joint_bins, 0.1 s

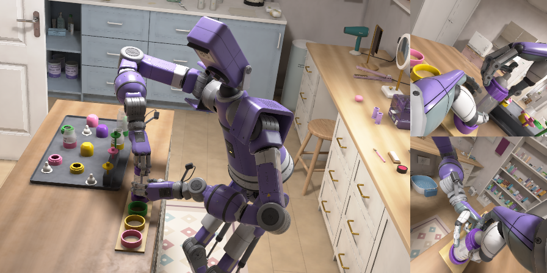R joints 131 42 -110 122 96 -39 -2, 404 -12 140, 0 -1 -100, 20 98 -1, 47, tips 15 16 124, 25 77 125, 6 78 125, -10 41 61. L joints 40 51 -58 131 -17 -28 137, 403 -6 79, 16 -94 -31, -99 -17 0, 49, tips 15 -16 124, 24 -79 126, 6 -80 126, -11 -43 56. Torso joints 439. Base. Camera 1128 1507 1155, -48 -75 -46, -86 49 10

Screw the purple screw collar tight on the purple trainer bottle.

124 130 133 138 94 117 180 86 128 128 128 128 128 128 128 128 128 128 128 128 128 128 128 128 128 128 128 91 128 128 128 128 128 128 128 128 128 128 128 128 128 128 128 128
